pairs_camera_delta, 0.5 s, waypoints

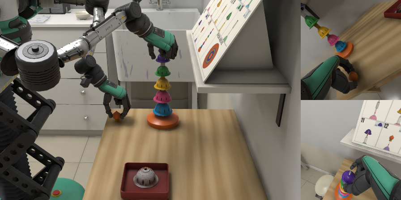R 44 -150 1164, 3 61 80, 100 1 -4, 32, tips 15 14 124, 15 79 126, 7 43 74, -10 41 66, -21 39 59. L -123 55 1278, 2 89 46, -100 0 5, 26, tips 15 -22 124, 24 -65 125, 6 -62 126, -10 -40 66, -21 -39 59. Base. Camera 653, -1 -89 -45

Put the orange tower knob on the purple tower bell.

R: position x=-1 y=+3 z=-11 grip=+1 thumb thumb_x=+0 thumb_y=+0 thumb_z=+0 index index_x=+0 index_y=+0 index_z=+0 middle middle_x=+0 middle_y=+0 middle_z=+0 ring ring_x=+0 ring_y=-1 ring_z=+0 little little_x=+0 little_y=+0 little_z=+0 | L: position x=+0 y=+0 z=+0 grip=-18 thumb thumb_x=+1 thumb_y=-17 thumb_z=-4 index index_x=-1 index_y=+9 index_z=-2 middle middle_x=+0 middle_y=+6 middle_z=-3 ring ring_x=+0 ring_y=+0 ring_z=-5 little little_x=+1 little_y=+0 little_z=-3 | base forward=+0 left=+0 turn_left=+0.0
